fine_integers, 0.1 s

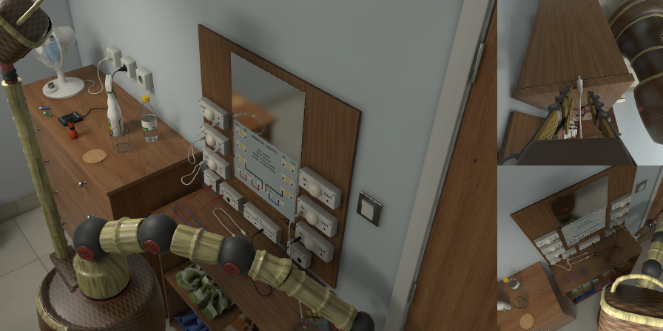R 533 -432 35, 2 74 -67, -99 8 6, 29. Base. Camera -300 -1181 1513, 49 63 -60, 79 -62 0
53294,-43161,3538,-16361,18291,7924,2904,0,0,0

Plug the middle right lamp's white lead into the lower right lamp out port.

53358,-42109,2400,-16315,18229,7968,2161,15,0,3
